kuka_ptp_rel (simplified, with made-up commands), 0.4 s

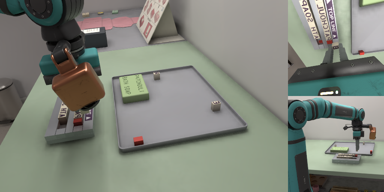R joints 7 -7 110 0 77 65, 578 -66 84, 1 0 -100, 95 31 1, 19. Camera 769 -464 349, -10 85 -52, 99 7 -8

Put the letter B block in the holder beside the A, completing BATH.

PTP_REL {A1 1.11, A2 -3.69, A3 4.26, A4 0.15, A5 -0.44, A6 1.02}
GRIP(0.0)
